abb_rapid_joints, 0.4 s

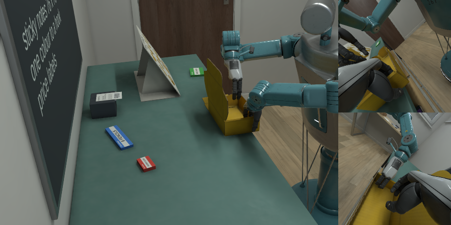R joints 97 19 -56 100 85 -87 0, 506 9 945, -2 -3 -100, 23 97 -3, 26, tips 15 26 124, 21 67 125, 4 67 126. L joints 130 47 -117 115 -56 41 141, 473 106 847, 0 -4 -100, -3 100 -4, 24, tips 15 -28 124, 21 -66 125, 4 -67 125. Torso joints 138. Base. Camera 940 1329 1582, -11 -88 -46, -99 15 -6
T_ROB_R: MoveAbsJ [97.3,18.8,-55.9,99.9,85.4,-86.5,0.2], vmax, fine, tool0;
T_ROB_R: g_MoveTo 25.8;
T_ROB_R: Set_thumb [14.7,26.5,124.1];
T_ROB_R: Set_index [21.1,67.3,125.3];
T_ROB_R: Set_middle [4.2,67.2,125.5];
T_ROB_L: MoveAbsJ [130.0,47.4,-117.4,115.3,-55.8,40.7,141.0], vmax, fine, tool0;
T_ROB_L: g_MoveTo 24.1;
T_ROB_L: Set_thumb [15.1,-27.7,123.8];
T_ROB_L: Set_index [20.8,-66.3,125.0];
T_ROB_L: Set_middle [4.3,-67.2,124.8];
Set_torso [138.3];
Set_base [0.0,0.0,0.0];

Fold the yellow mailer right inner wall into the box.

T_ROB_R: MoveAbsJ [96.1,26.9,-53.6,105.3,89.9,-87.8,-1.5], vmax, fine, tool0;
T_ROB_R: Set_thumb [14.8,26.6,124.1];
T_ROB_R: Set_index [21.0,67.5,125.2];
T_ROB_R: Set_middle [4.2,67.4,125.4];
T_ROB_L: MoveAbsJ [135.2,47.6,-115.2,115.0,-52.7,46.8,143.4], vmax, fine, tool0;
T_ROB_L: g_MoveTo 24.7;
T_ROB_L: Set_thumb [15.3,-27.1,123.9];
T_ROB_L: Set_index [20.8,-66.4,124.6];
T_ROB_L: Set_middle [4.7,-67.0,125.5];
